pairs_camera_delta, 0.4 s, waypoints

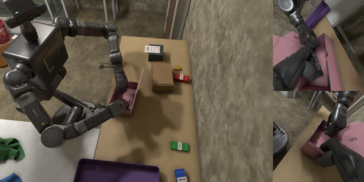R -105 122 1161, 0 58 81, 19 -80 57, 4, tips 15 39 123, 20 57 125, 5 57 125, -12 58 120, -28 57 109. L -95 0 1223, 14 58 80, -15 -79 60, 2, tips 18 -35 107, 18 -60 108, 6 -44 74, -10 -40 66, -21 -39 60. Base. Camera 1053, 1 -59 -81

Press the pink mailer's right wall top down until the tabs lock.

R: position x=-1 y=+5 z=+5 rotation rx=-0.3 ry=-0.2 rz=+0.2 grip=-4 thumb thumb_x=+2 thumb_y=+26 thumb_z=-12 index index_x=+0 index_y=-14 index_z=-6 middle middle_x=+0 middle_y=-6 middle_z=-2 ring ring_x=+0 ring_y=+0 ring_z=+0 little little_x=+0 little_y=+0 little_z=+0 | L: position x=-21 y=+13 z=-45 rotation rx=+0.6 ry=+26.5 rz=+6.0 grip=-2 thumb thumb_x=+0 thumb_y=+0 thumb_z=+0 index index_x=+0 index_y=+3 index_z=+0 middle middle_x=+0 middle_y=+1 middle_z=+0 ring ring_x=+0 ring_y=+0 ring_z=-1 little little_x=+0 little_y=+1 little_z=+0 | base forward=+0 left=+0 turn_left=+0.0
